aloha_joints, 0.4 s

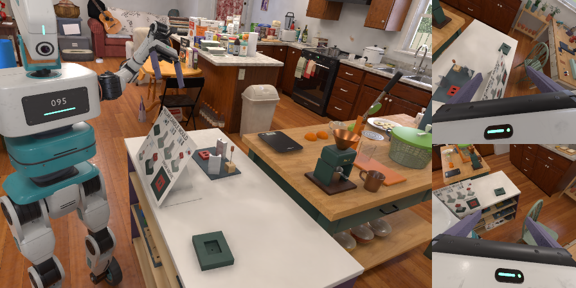R joints 81 117 -15 124 -29 86 7, 233 -283 510, 57 52 -64, 56 -81 -16, 128. L joints 101 134 -44 119 -42 95 14, 208 429 442, 67 -32 -67, -2 -91 42, 128. Torso joints 402. Base. Camera 1088 -371 793, -53 70 -47, 76 64 10
[1.757, 2.334, -0.774, 2.085, -0.730, 1.660, 0.243, 1.00, 1.407, 2.049, -0.262, 2.159, -0.503, 1.503, 0.119, 1.00, 0.402, 0.000, 0.000, 0.000]

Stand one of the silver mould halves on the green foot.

[1.759, 2.336, -0.772, 2.082, -0.729, 1.662, 0.241, 1.00, 1.406, 2.049, -0.257, 2.161, -0.501, 1.504, 0.121, 1.00, 0.402, 0.017, 0.000, -0.083]
